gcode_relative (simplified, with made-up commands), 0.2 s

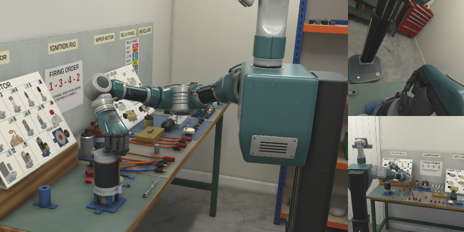R 458 -133 177, -1 0 -100, -69 73 0, 1, tips 17 32 106, 19 54 108, 6 43 74, -10 40 66, -22 40 59. Base. Camera 158 1017 656, 11 -95 -28, -99 -13 4

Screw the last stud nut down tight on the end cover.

G91 G1 X0.4 Y-0.3 Z-0.2 A0.0 B0.0 C0.0 S0.0
M100 (thumb) 1.0 8.8 -4.0
M100 (index) 1.8 -7.2 -4.1
M100 (middle) 0.0 -0.1 -2.9
M100 (ring) 0.0 0.2 -2.5
M100 (little) 0.4 -0.1 -1.6
